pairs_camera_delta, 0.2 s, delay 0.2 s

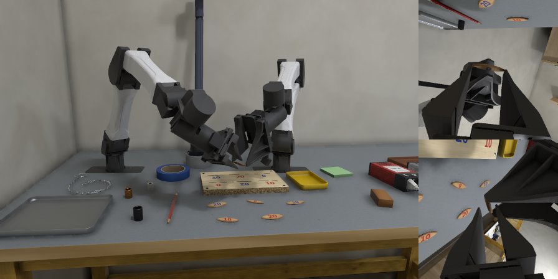R 70 60 744, 83 51 23, 47 -85 22, 22. L 86 56 756, -67 52 -53, 69 18 -70, 46. Camera 334, 0 -98 -22

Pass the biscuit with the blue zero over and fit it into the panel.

R: position x=+1 y=-1 z=+1 rotation rx=+0.1 ry=-0.1 rz=-0.3 grip=-22 | L: position x=+0 y=+1 z=+0 grip=-1
